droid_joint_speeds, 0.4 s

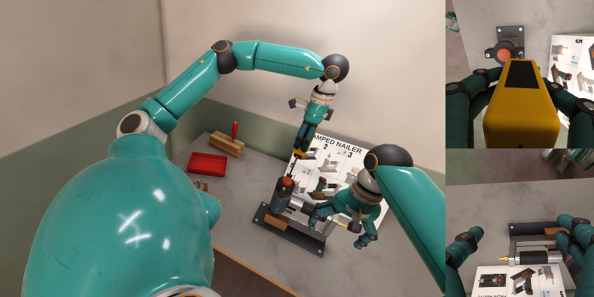R joints 104 60 -67 104 105 -98 -60, 442 -143 284, -1 0 -100, -63 78 0, 92, tips 0 -55 145, 12 54 147, -12 54 147. L joints 131 49 -98 75 -57 92 83, 512 107 373, 0 0 -100, 83 55 0, 36, tips 0 28 145, 12 -25 146, -12 -25 146. Torso joints 467. Base. Camera 29 -291 754, 35 71 -61, 92 -38 8

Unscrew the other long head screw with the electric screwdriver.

[0.00, 0.00, 0.00, 0.00, 0.00, 0.00, 0.00, 0.27, 0.000, 0.000, 0.000, 0.000, 0.000, 0.000, 0.000, 0.000, 0.000, 0.01, 0.00, 0.00, -0.01, 0.00, 0.01, 0.00, 0.84, 0.000, 0.000, 0.000, 0.000, 0.000, 0.000, 0.000, 0.000, 0.000, -0.001, 0.000, 0.000, 0.000]
